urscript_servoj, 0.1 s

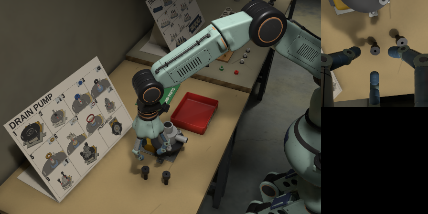R joints -49 43 71 -8 60 -95, 390 467 125, 1 0 -100, -84 54 -1, 52, tips 0 -34 146, 30 17 146, -29 17 146. Torso joints 272. Base. Camera -73 1094 976, 42 -63 -65, -83 -56 1
servoj([-0.8635, 0.7555, 1.2474, -0.1310, 1.0425, -1.6517])
rq_move(161)
set_thumb([0.000, -0.034, 0.146])
set_index([0.030, 0.017, 0.146])
set_middle([-0.029, 0.017, 0.146])
set_torso([0.272])
set_base([0.000, 0.000, 0.0000])

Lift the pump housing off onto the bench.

servoj([-0.8248, 0.6647, 1.3460, -0.1256, 1.0324, -1.2695])
rq_move(160)
